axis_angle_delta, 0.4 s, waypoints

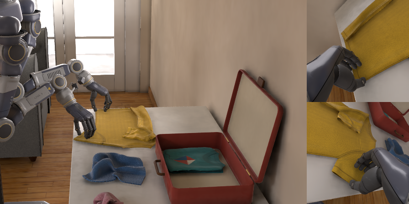R 334 -99 18, 0 0 -100, 90 -44 0, 34, tips 15 23 125, 21 71 126, 4 72 125, -12 72 122, -28 74 110. L 399 185 17, -1 0 -100, -100 -3 1, 30, tips 15 -24 124, 21 -69 126, 4 -70 125, -13 -70 121, -28 -72 109. Base. Camera 420 -1970 858, 10 93 -35, 99 -10 2

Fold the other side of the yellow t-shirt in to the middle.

right position: 0.0 -0.2 -0.6; rotation: 0.24 0.13 -0.96 0.2; gripper: 3.4; thumb: 0.0 0.0 0.0; index: 0.0 0.0 0.0; middle: 0.0 0.0 0.0; ring: 0.0 0.0 0.0; little: 0.0 0.0 0.0
left position: -0.1 0.1 -0.5; rotation: 0.80 -0.27 0.54 0.1; gripper: 3.1; thumb: 0.0 0.0 0.0; index: 0.0 0.0 0.0; middle: 0.0 0.0 0.0; ring: 0.0 0.0 0.0; little: 0.0 -0.1 0.0
base: 0.0 0.0 0.0
